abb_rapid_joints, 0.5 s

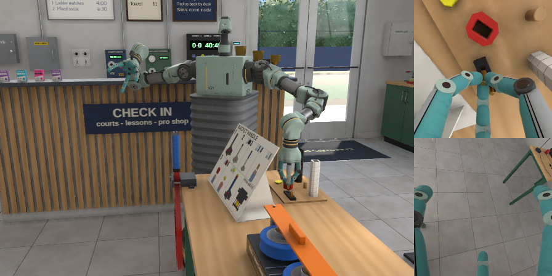R joints -13 76 56 141 -131 102 -81, 391 -409 441, 81 7 -59, 3 -100 -7, 142, tips 0 -82 147, 71 41 147, -71 41 147. L joints 55 60 -68 80 103 -94 -4, 485 467 66, 0 0 -100, -65 76 0, 4, tips 0 11 146, 9 -4 146, -8 -5 146. Torso joints 429. Base. Camera 1853 718 598, -88 -40 -25, -41 91 -1
T_ROB_R: MoveAbsJ [-13.2,75.5,55.8,141.3,-131.2,101.6,-80.6], vmax, fine, tool0;
T_ROB_R: g_MoveTo 142.1;
T_ROB_R: Set_thumb [0.0,-81.8,146.7];
T_ROB_R: Set_index [70.7,40.8,146.7];
T_ROB_R: Set_middle [-70.7,40.8,146.7];
T_ROB_L: MoveAbsJ [55.1,60.4,-67.7,79.8,102.9,-93.7,-3.9], vmax, fine, tool0;
T_ROB_L: g_MoveTo 4.0;
T_ROB_L: Set_thumb [0.0,10.8,146.1];
T_ROB_L: Set_index [8.7,-4.3,146.5];
T_ROB_L: Set_middle [-8.2,-4.7,146.5];
Set_torso [428.7];
Set_base [0.0,0.0,0.0];

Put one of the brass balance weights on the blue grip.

T_ROB_L: MoveAbsJ [66.7,68.1,-67.1,99.5,107.2,-105.6,15.2], vmax, fine, tool0;
T_ROB_L: g_MoveTo 0.0;
T_ROB_L: Set_thumb [0.0,3.3,142.2];
T_ROB_L: Set_index [-2.3,1.6,139.8];
T_ROB_L: Set_middle [2.5,1.4,139.9];
Set_base [0.1,0.0,0.0];
